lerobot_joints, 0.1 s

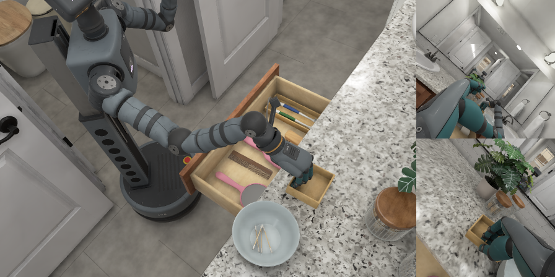R joints 64 38 -2 62 13 -88 6, 565 -483 289, 2 -8 -100, 86 -50 6, 0, tips 15 40 125, 22 55 126, 3 53 125, -12 50 122, -28 51 110. L joints 36 27 13 128 98 -67 67, 351 80 525, -22 -97 4, -94 20 -28, 96, tips 15 12 123, 21 -106 124, 4 -106 125, -13 -107 122, -28 -104 102. Torso joints 668. Camera 396 -881 1158, -5 54 -84, 98 -11 -14
{"right_j1.pos": 63.6, "right_j2.pos": 37.6, "right_j3.pos": -1.9, "right_j4.pos": 62.2, "right_j5.pos": 13.2, "right_j6.pos": -88.5, "right_j7.pos": 6.4, "right_grip.pos": 0, "right_thumb_x.pos": 15.5, "right_thumb_y.pos": 40.4, "right_thumb_z.pos": 124.6, "right_index_x.pos": 21.8, "right_index_y.pos": 55.2, "right_index_z.pos": 125.9, "right_middle_x.pos": 3.4, "right_middle_y.pos": 52.7, "right_middle_z.pos": 124.9, "right_ring_x.pos": -12.4, "right_ring_y.pos": 49.7, "right_ring_z.pos": 121.6, "right_little_x.pos": -28.0, "right_little_y.pos": 50.6, "right_little_z.pos": 109.6, "left_j1.pos": 36.4, "left_j2.pos": 27.1, "left_j3.pos": 13.1, "left_j4.pos": 128.3, "left_j5.pos": 98.2, "left_j6.pos": -66.7, "left_j7.pos": 67.4, "left_grip.pos": 100, "left_thumb_x.pos": 15.0, "left_thumb_y.pos": 12.0, "left_thumb_z.pos": 123.1, "left_index_x.pos": 21.1, "left_index_y.pos": -105.6, "left_index_z.pos": 124.2, "left_middle_x.pos": 4.0, "left_middle_y.pos": -106.2, "left_middle_z.pos": 125.3, "left_ring_x.pos": -12.6, "left_ring_y.pos": -106.9, "left_ring_z.pos": 121.5, "left_little_x.pos": -28.2, "left_little_y.pos": -104.4, "left_little_z.pos": 102.2, "t1.pos": 668.3}

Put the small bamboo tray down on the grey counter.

{"right_j1.pos": 56.4, "right_j2.pos": 37.5, "right_j3.pos": 4.4, "right_j4.pos": 67.4, "right_j5.pos": 15.5, "right_j6.pos": -85.2, "right_j7.pos": 12.3, "right_grip.pos": 0, "right_thumb_x.pos": 13.1, "right_thumb_y.pos": 76.1, "right_thumb_z.pos": 105.3, "right_index_x.pos": 19.3, "right_index_y.pos": 32.4, "right_index_z.pos": 114.2, "right_middle_x.pos": 4.4, "right_middle_y.pos": 44.6, "right_middle_z.pos": 120.9, "right_ring_x.pos": -11.2, "right_ring_y.pos": 43.5, "right_ring_z.pos": 118.6, "right_little_x.pos": -28.0, "right_little_y.pos": 50.6, "right_little_z.pos": 109.6, "left_j1.pos": 36.4, "left_j2.pos": 27.1, "left_j3.pos": 13.1, "left_j4.pos": 128.3, "left_j5.pos": 98.2, "left_j6.pos": -66.7, "left_j7.pos": 67.4, "left_grip.pos": 100, "left_thumb_x.pos": 15.0, "left_thumb_y.pos": 12.0, "left_thumb_z.pos": 123.1, "left_index_x.pos": 21.1, "left_index_y.pos": -105.6, "left_index_z.pos": 124.2, "left_middle_x.pos": 4.0, "left_middle_y.pos": -106.2, "left_middle_z.pos": 125.3, "left_ring_x.pos": -12.6, "left_ring_y.pos": -106.9, "left_ring_z.pos": 121.5, "left_little_x.pos": -28.2, "left_little_y.pos": -104.4, "left_little_z.pos": 102.2, "t1.pos": 668.3}
